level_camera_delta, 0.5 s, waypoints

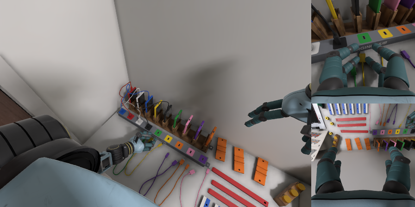R 320 345 189, 0 100 0, -82 0 57, 112, tips 19 -66 131, 19 66 131, -19 66 131, -19 -66 131. L -28 745 360, 69 46 56, 63 0 -77, 28, tips 19 27 131, 19 -17 131, -19 -16 131, -19 13 130. Base. Camera 772, 0 78 63, 100 0 0

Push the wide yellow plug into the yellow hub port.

R500500500 L487495485498509500502t500502500i500499500m500512495r500488495
